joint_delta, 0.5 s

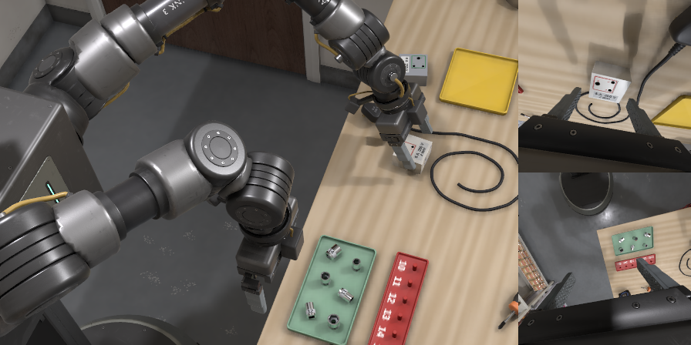R joints 139 -16 -122 77 -53 55 -172, 487 78 322, 0 0 -100, 0 100 0, 110. L joints -62 126 22 87 -23 6 119, 594 538 51, 42 -5 -91, 10 99 0, 82. Torso joints 736. Camera 741 -382 1345, -27 49 -83, 93 35 -9

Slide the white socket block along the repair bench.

L458540462467574502532460
